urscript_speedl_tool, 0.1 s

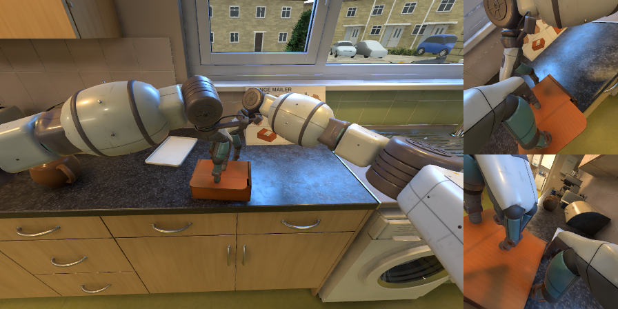R -28 417 588, 0 99 -14, -100 0 5, 35, tips 21 20 153, 22 97 155, 8 54 93. L -36 365 447, -6 97 -23, -20 -23 -95, 38, tips 21 -18 153, 21 -98 154, 8 -54 93. Base. Head 0 34. Camera 490, 0 56 83, 100 0 0

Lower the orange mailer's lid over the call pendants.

speedl(in_tool([0.000, 0.000, 0.000, 0.00, 0.00, 0.00]), a=5) # right
rq_move(157) # right
set_thumb([0.000, 0.000, 0.000]) # right
set_index([0.000, 0.000, 0.000]) # right
set_middle([0.000, 0.000, 0.000]) # right
speedl(in_tool([0.009, 0.008, 0.100, 0.77, -0.07, -0.04]), a=5) # left
rq_move(174) # left
set_thumb([0.000, 0.000, 0.000]) # left
set_index([0.000, 0.000, 0.000]) # left
set_middle([0.000, 0.000, 0.000]) # left
set_base([0.000, 0.000, 0.00])
set_head([0.00, 0.00])
